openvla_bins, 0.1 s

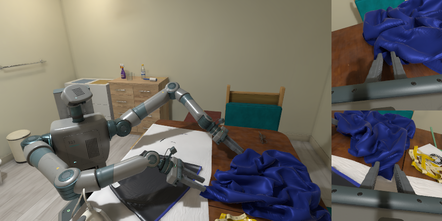R 164 332 850, 88 46 9, -10 37 -92, 42. L 429 236 1084, 74 65 -20, -51 34 -79, 24. Camera 1446, -4 -93 -36

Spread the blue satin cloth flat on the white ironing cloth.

130 133 130 129 126 124 84 130 135 130 127 132 128 48
